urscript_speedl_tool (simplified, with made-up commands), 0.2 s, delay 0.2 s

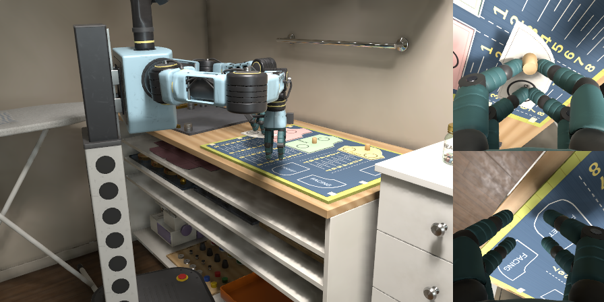R 133 420 1270, 0 100 0, 20 0 98, 32, tips 19 -24 131, 19 24 131, -19 24 131, -19 -24 131. L 108 419 1552, -6 100 4, -43 1 -90, 12, tips 19 15 130, 19 -13 131, -19 -6 128, -19 6 128. Base. Camera 506, -1 31 95, 100 4 0

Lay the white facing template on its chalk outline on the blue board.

right: speedl(in_tool([-0.001, -0.002, 0.000, 0.00, 0.00, 0.00]), a=5)
right: rq_move(182)
right: set_thumb([0.000, 0.000, 0.000])
right: set_index([0.000, 0.000, 0.000])
right: set_middle([0.000, 0.000, 0.000])
right: set_ring([0.000, 0.000, 0.000])
left: speedl(in_tool([0.097, 0.091, -0.005, -0.02, -0.01, -0.29]), a=5)
left: rq_move(255)
left: set_thumb([0.000, 0.000, 0.000])
left: set_index([0.000, 0.000, 0.000])
left: set_middle([0.000, 0.000, 0.000])
left: set_ring([0.000, 0.000, 0.000])
set_base([0.000, 0.000, 0.00])
